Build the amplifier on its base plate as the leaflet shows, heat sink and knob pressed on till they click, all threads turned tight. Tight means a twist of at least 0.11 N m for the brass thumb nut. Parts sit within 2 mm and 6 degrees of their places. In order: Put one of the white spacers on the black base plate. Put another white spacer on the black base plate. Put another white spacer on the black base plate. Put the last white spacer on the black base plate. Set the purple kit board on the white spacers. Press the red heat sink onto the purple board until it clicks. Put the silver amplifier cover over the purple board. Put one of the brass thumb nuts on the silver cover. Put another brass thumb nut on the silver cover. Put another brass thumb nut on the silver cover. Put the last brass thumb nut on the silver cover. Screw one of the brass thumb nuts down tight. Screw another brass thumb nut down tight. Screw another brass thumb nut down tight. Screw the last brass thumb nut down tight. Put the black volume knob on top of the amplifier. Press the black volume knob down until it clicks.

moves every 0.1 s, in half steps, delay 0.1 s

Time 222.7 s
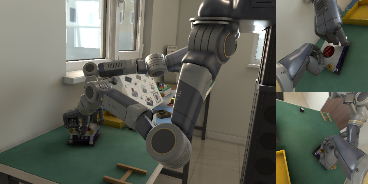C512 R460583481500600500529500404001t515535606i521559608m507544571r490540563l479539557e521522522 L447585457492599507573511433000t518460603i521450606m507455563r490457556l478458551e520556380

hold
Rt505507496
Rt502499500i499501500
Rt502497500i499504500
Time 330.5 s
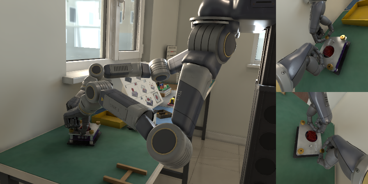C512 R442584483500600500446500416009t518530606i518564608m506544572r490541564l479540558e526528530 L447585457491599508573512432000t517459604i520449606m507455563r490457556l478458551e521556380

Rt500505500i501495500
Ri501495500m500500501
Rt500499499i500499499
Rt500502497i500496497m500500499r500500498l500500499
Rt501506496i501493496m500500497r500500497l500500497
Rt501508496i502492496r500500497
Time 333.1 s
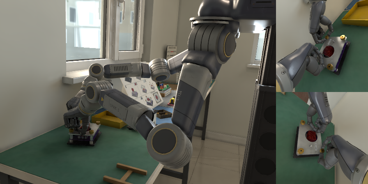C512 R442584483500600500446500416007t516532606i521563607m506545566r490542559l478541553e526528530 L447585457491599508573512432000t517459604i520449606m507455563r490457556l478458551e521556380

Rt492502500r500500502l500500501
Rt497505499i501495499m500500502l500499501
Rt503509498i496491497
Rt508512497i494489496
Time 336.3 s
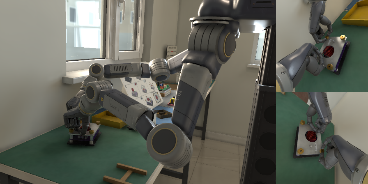C512 R442584483500600500446500416002t517534606i519559608m506544570r490542562l479540556e526528530 L447585457491599508573512432000t517459604i520449606m507455563r490457556l478458551e521556380

hold
Rt502499500i499502500
Rt502497500i498505500
Rt501497499
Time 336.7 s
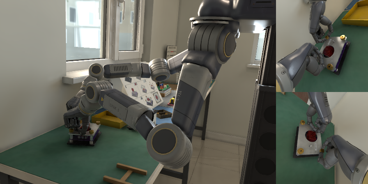C512 R442584483500600500446500416005t520533606i518561608m506544570r490542562l479540556e526528530 L447585457491599508573512432000t517459604i520449606m507455563r490457556l478458551e521556380

Rt496499499i503502499
Rt491501500i508499500
Rt488502501i510496500
Rt491503500i507496500
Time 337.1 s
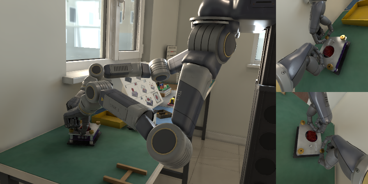C512 R442584483500600500446500416006t511533606i526562608m506544570r490542562l479540556e526528530 L447585457491599508573512432000t517459604i520449606m507455563r490457556l478458551e521556380

Rt498505499i502494499
Rt505509498i496491497
Rt508512496i494489495
Rt508508498
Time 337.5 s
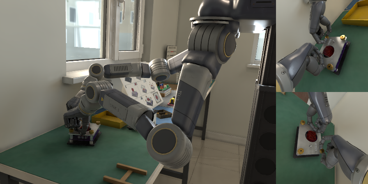C512 R442584483500600500445500416000t510538606i527556607m506544570r490542562l479540556e526528530 L447585457491599508573512432000t517459604i520449606m507455563r490457556l478458551e521556380

Rt508507497i495492495
hold
Rt507507495i494492494
Rt508508495
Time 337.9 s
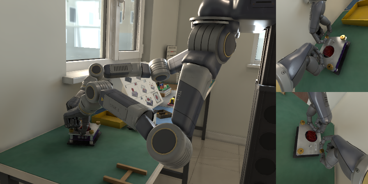C512 R442584483500600500445500416000t512536606i525557608m506544570r490542562l479540556e526528530 L447585457491599508573512432000t517459604i520449606m507455563r490457556l478458551e521556380

Rt508509494i496491494
Rt508510494i497491495
hold
Rt506511494
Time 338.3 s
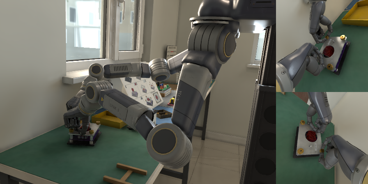C512 R442584483500600500446500416002t518534606i519559608m506544570r490542562l479540556e526528530 L447585457491599508573512432000t517459604i520449606m507455563r490457556l478458551e521556380

Rt502499500i499501500
Rt502498500i500504500
Rt501498500i499505500
Rt498498499i501503499
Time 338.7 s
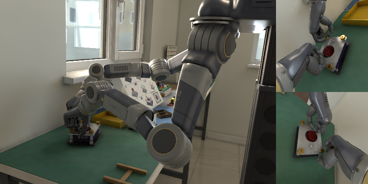C512 R442584483500600500446500416006t520532606i518563608m506544570r490542562l479540556e526528530 L447585457491599508573512432000t517459604i520449606m507455563r490457556l478458551e521556380

Rt493500500i506500500
Rt489501500i510497500
Rt489502500i509496500
Rt495504499i504495499
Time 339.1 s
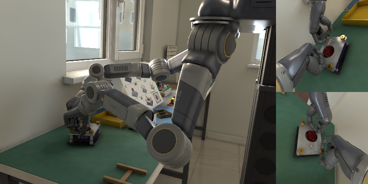C512 R442584483500600500446500416005t509533606i527561608m506544570r490542562l479540556e526528530 L447585457491599508573512432000t517459604i520449606m507455563r490457556l478458551e521556380

Rt502508499i498492498
Rt507511497i494489496
Rt508509498i494490496
hold
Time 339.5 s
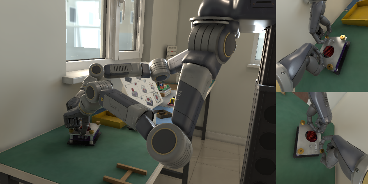C512 R442584483500600500445500416000t510538606i526556607m506544570r490542562l479540556e526528530 L447585457491599508573512432000t517459604i520449606m507455563r490457556l478458551e521556380

Rt507507496
Rt507507496i496492495
hold
Rt507508495i496491494
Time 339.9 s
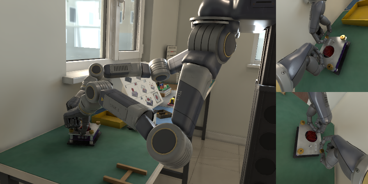C512 R442584483500600500446500416000t512537606i525557608m506544570r490542562l479540556e526528530 L447585457491599508573512432000t517459604i520449606m507455563r490457556l478458551e521556380

Rt507508495
Rt507509495i496491494
Rt507509495
Rt505510495
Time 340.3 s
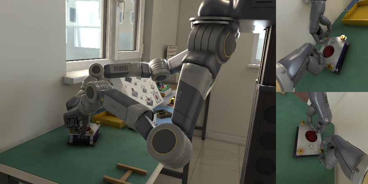C512 R442584483500600500446500416001t513535606i522558608m506544570r490542562l479540556e526528530 L447585457491599508573512432000t517459604i520449606m507455563r490457556l478458551e521556380

Rt503506496i500495496
Rt500500499i502501499
Rt500497500i503504500
Ri501504500
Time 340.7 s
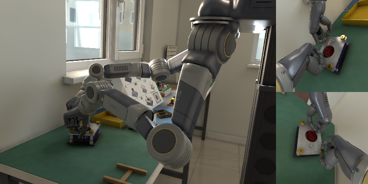C512 R442584483500600500446500416003t513535606i523560607m506544570r490542562l479540556e526528530 L447585457491599508573512432000t517459604i520449606m507455563r490457556l478458551e521556380

Rt502498500i499503500
Rt504499500i497502500
Rt504499500i496501500
Rt499500500i501500500
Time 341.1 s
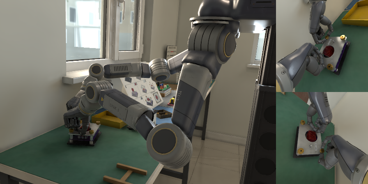C512 R442584483500600500445500416007t517532606i521564607m506544570r490542562l479540556e526528530 L447585457491599508573512432000t517459604i520449606m507455563r490457556l478458551e521556380

Rt499499500i499500500m500499502r500500502l500500502
Rt501498501i497501501m500499504r500498504l500498503
hold
Rt501497500i498502500m500500502r500500502l500500502
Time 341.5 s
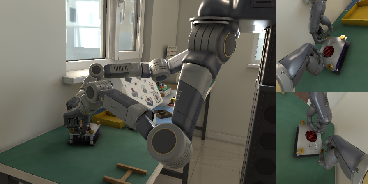C512 R442584483500600500445500416009t517530606i518565608m506543573r490540565l479539558e526528530 L447585457491599508573512432000t517459604i520449606m507455563r490457556l478458551e521556380

R502500498t500497500m500500501r500500501l500500501
hold
R500502498
hold
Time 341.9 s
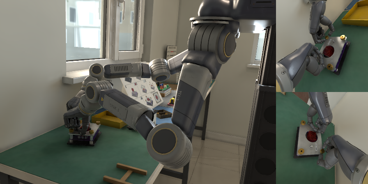C512 R442584483500600500445500416013t517527606i518566608m506543574r490540566l478539559e526528530 L447585457491599508573512432000t517459604i520449606m507455563r490457556l478458551e521556380

hold
Rt500501500i500499500
Rt500505500i500495500
hold
Rt500504500i500495500
Ri501495500
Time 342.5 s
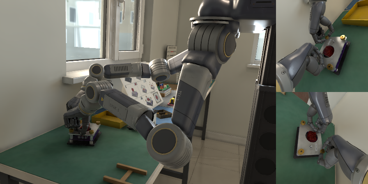C512 R442584483500600500445500416007t517531607i518562608m506543574r490540566l478539559e526528530 L447585457491599508573512432000t517459604i520449606m507455563r490457556l478458551e521556380

Rt500497500i501495500
R500500500t501502498i501496498r500500499
Rt502511494i502490493m500500497r500500497l501501498
Rt502518491i503485489
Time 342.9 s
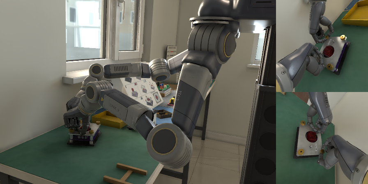C512 R442584483500600500446500416004t518532606i519558607m506543573r490540565l479539559e526528530 L447585457491599508573512432000t517459604i520449606m507455563r490457556l478458551e521556380

Rt501511495i502489494m500500497r500500497l501501497
Rt500505498i501493497m500500497r500500497
Rm500500497r500500497l500500498
Rm500500497r500500497l500500498
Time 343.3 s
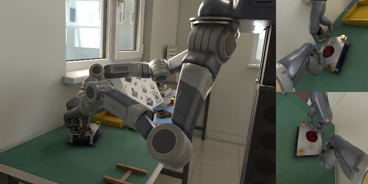C512 R442584483500600500446500416003t518533606i519558607m506544570r490540562l479540556e526528530 L447585457491599508573512432000t517459604i520449606m507455563r490457556l478458551e521556380

Rm500500497r500500497l500500498
R500500500500510500500
R500500502500522500500t500506496m500500497r500501497l500501498e510506520
R500500502500528502500
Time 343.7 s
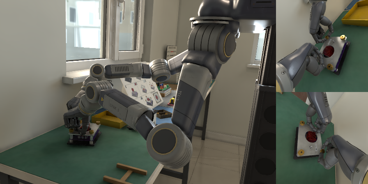C512 R442584483500600500439500421003t518533606i519559608m506544566r491540558l479540553e527529532 L447585457491599508573512432000t517459604i520449606m507455563r490457556l478458551e521556380

R500500502500530502500i501492495m500501498l500501498
R500500502500530500500t501509495i502490494m500501498r499501499
R498500502500530500500t501510494i502488493l500501499
R498500502500522500500t502512493i503487492m500501499r499502499
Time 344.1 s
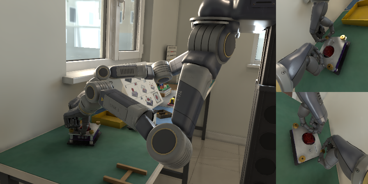C512 R442584483499600500423500436003t517534606i518558607m506545563r490541556l478542551e530531536 L447585457491599508573512432000t517459604i520449606m507455563r490457556l478458551e521556380

R497498504500510500500t502514492i503486491
Rt502516491i503484490
hold
Rt502519489i503481489
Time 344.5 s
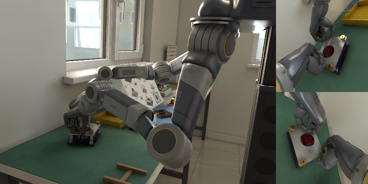C512 R442584483499600500420500440002t518534605i520557607m506545562r490543556l478542551e530532536 L447585457491599508573512432000t517459604i520449606m507455563r490457556l478458551e521556380

R497498504500508500500
R499500504500520500500
R499500504500528498500e501496506
R499500506500530498500
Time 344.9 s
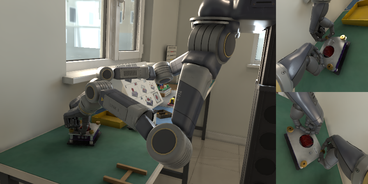C512 R442584483499600500413499450002t517534606i519557608m506545562r490543556l478542551e531532537 L447585457491599508573512432000t517459604i520449606m507455563r490457556l478458551e521556380

R497500505500522500500
R497500505500512500500
hold
hold
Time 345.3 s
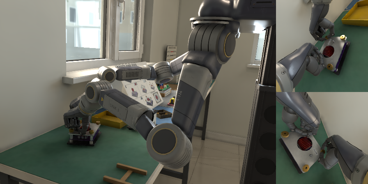C512 R442584483499600500408499460002t517534606i519557608m506545562r490543556l478542551e531532537 L447585457491599508573512432000t517459604i520449606m507455563r490457556l478458551e521556380

R499500506502512498500
R499500506502526498500
R499502506500530498500
R499500506500528500500
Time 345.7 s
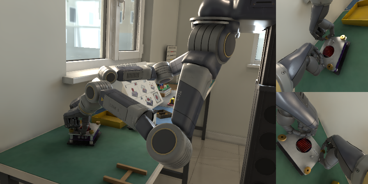C512 R442584483499600500404499471002t517534606i519557608m506545562r490543556l478542551e531532537 L447585457491599508573512432000t517459604i520449606m507455563r490457556l478458551e521556380

R499500506500518500500
hold
hold
R499502506502514498500
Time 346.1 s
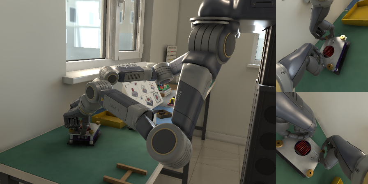C512 R442584483499600500402499481002t517534606i519557608m506545562r490543556l478542551e531533536 L447585457491599508573512432000t517459604i520449606m507455563r490457556l478458551e521556380

R499502506502526498500e492494490
R499500506500530498500
R501500506500528498500
R501502506500518500500
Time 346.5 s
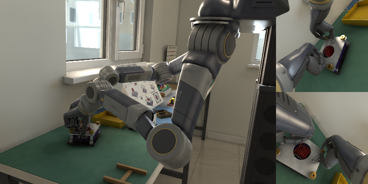C512 R442584483499600500400499500002t517534606i519557608m506545562r490543556l478542551e530532533 L447585457491599508573512432000t517459604i520449606m507455563r490457556l478458551e521556380

hold
hold
R500500500500500500500
hold
hold
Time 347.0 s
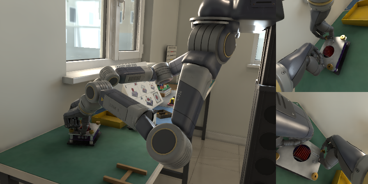C512 R442584483498600500400498503002t516534606i519557608m506545562r490543556l478542551e530533533 L447585457491599508573512432000t517459604i520449606m507455563r490457556l478458551e521556380

Rt505519488
Rt504517490i502484489
Rt502507496i501493496
Rt500499500i499500500
Rt500498500i500502500
R500500502t500497500i500502500
Rt500496500i500503499
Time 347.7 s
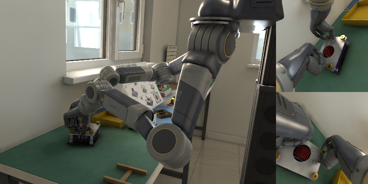C512 R442584483498600500400498503005t516532607i519559609m506545562r490543556l478542551e530532533 L447585457491599508573512432000t517459604i520449606m507455563r490457556l478458551e521556380

Rt500493500i499508499m500499504r500500503l501498502
Rt500496500i498508499m500498507r500499504l500499503
Rt501499500i499504500m500498507r500498507l501498505
Ri499500500m500500506l500499504
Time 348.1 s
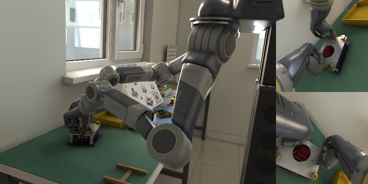C512 R442584483498600500400498503014t516526606i518566608m506544566r490542558l478541553e530532533 L447585457491599508573512432000t517459604i520449606m507455563r490457556l478458551e521556380

Rt501501500m500500505r500501503
Rr500500502l500500502
Rr500500502
Rl501500502
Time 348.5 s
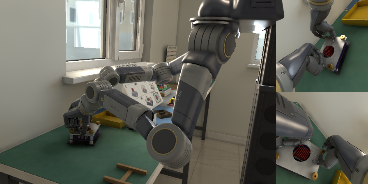C512 R442584483498600500400498503012t517528606i518566608m506543574r490541565l478540558e530532533 L447585457491599508573512432000t517459604i520449606m507455563r490457556l478458551e521556380

hold
Rr500499501
R500502502500490498500
R499502504500476498500
R499500506500470498500
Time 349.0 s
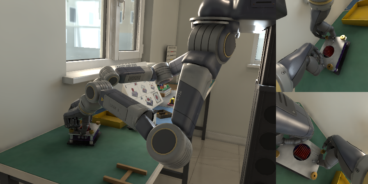C512 R442584483499600500400499494012t518528606i517566608m506543574r490540566l479540559e530532534 L447585457491599508573512432000t517459604i520449606m507455563r490457556l478458551e521556380

R500500502500468500500
R498498500500466500500
R500500500498468500500
R500500500498468500500
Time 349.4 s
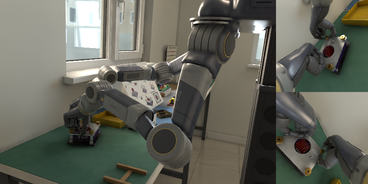C512 R442584483500600501404500472012t518528606i517566608m506543574r490540566l479540559e531532536 L447585457491599508573512432000t517459604i520449606m507455563r490457556l478458551e521556380

R500500500500466500500
R498500500500466500500e495490503
R498500500500468500500
R500500500500468500500
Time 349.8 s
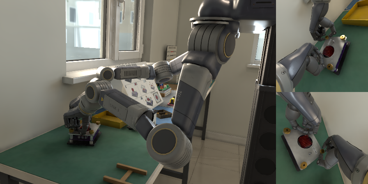C512 R442584483500600500416500446012t518528606i517566608m506543574r490540566l479540559e530531537 L447585457491599508573512432000t517459604i520449606m507455563r490457556l478458551e521557380

R500502498500466500500
R500502500500466500500
R500500500500468500500
R500500500500468500500
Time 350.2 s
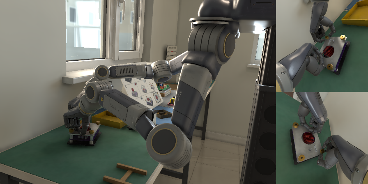C512 R442584483500600500432500427012t518528606i517566608m506543574r490540566l479540559e528530534 L447585457491599508573512432000t517459604i520449606m507455563r490457556l478458551e521557380

R500500500500468500500
R500500500500478500500
R500500500
hold
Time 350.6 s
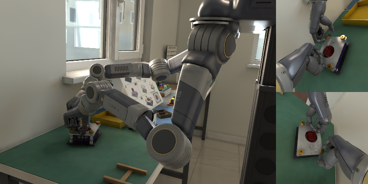C512 R442584483500600500444500417012t518528606i517566608m506543574r490540566l479540559e526528531 L447585457491599508573512432000t517459604i520449606m507455563r490457556l478458551e521557380

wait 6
Rt500505500i500495500
hold
Ri501495500
Rt500502500i501495500
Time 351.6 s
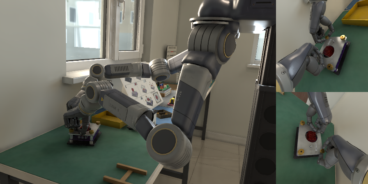C512 R442584483500600500444500417006t518532607i518562608m506543574r490540566l479540559e526528531 L447585457491599508573512432000t517459604i520449606m507455563r490457556l478458551e521557380

Rt500497500i501495500
Rt500502498i500496498r500500499
Rt501511494i502489493m500500497r500500497l500500498
Rt502518490i503483488
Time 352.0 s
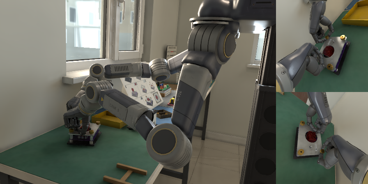C512 R442584483500600500444500417005t518532606i518559608m506543574r490540565l479540559e526528531 L447585457491599508573512432000t517459604i520449606m507455563r490457556l478458551e521557380

Rt502517491m500500497r500500497l501500497
Ri503483491m500500497r500500497
Rt502518491i502483490m500500497l501501498
Rm500500497r500500497l500500498
